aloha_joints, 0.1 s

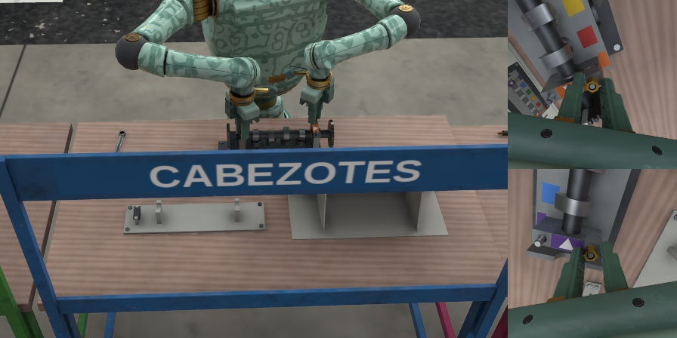R joints 102 51 -98 116 -120 103 -66, 428 -219 144, -2 0 -100, 99 15 -1, 20. L joints 98 13 -92 96 -123 107 85, 437 -2 146, 0 0 -100, -58 81 0, 20. Torso joints 332. Base. Camera 1720 -679 1359, -66 25 -70, 35 94 1
[1.708, 0.221, -1.606, 1.678, -2.151, 1.859, 1.488, 0.18, 1.788, 0.893, -1.713, 2.030, -2.095, 1.794, -1.152, 0.18, 0.332, 0.000, 0.000, 0.000]

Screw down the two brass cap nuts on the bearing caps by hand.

[1.643, 0.223, -1.530, 1.681, -2.256, 1.956, 1.955, 0.18, 1.841, 0.889, -1.774, 2.034, -2.059, 1.748, -1.645, 0.18, 0.332, 0.000, 0.000, 0.000]
